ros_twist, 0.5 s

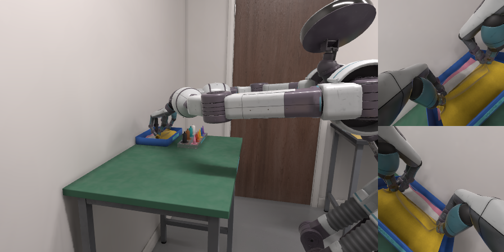R 963 -419 65, 16 1 -99, 97 18 16, 0, tips 19 45 154, 27 57 153, 6 61 155. L 960 -240 64, 16 0 -99, -97 18 -15, 0, tips 22 -50 154, 32 -66 156, 6 -63 154. Base. Camera 428 1098 413, 24 -95 -21, -97 -25 0

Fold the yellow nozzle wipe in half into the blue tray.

right_twist: {linear: {x: 0.039, y: -0.001, z: -0.010}, angular: {x: 0.01, y: -0.12, z: 0.00}}
right_gripper: {position: 0.000}
right_thumb: {thumb_x: 0.000, thumb_y: 0.000, thumb_z: 0.000}
right_index: {index_x: 0.000, index_y: 0.000, index_z: 0.000}
right_middle: {middle_x: 0.000, middle_y: 0.000, middle_z: 0.000}
left_twist: {linear: {x: 0.040, y: 0.000, z: -0.010}, angular: {x: 0.00, y: -0.13, z: 0.00}}
left_gripper: {position: 0.000}
left_thumb: {thumb_x: 0.000, thumb_y: 0.000, thumb_z: 0.000}
left_index: {index_x: 0.000, index_y: 0.000, index_z: 0.000}
left_middle: {middle_x: 0.000, middle_y: 0.000, middle_z: 0.000}
cmd_vel: {linear: {x: 0.000, y: 0.000}, angular: {z: 0.000}}
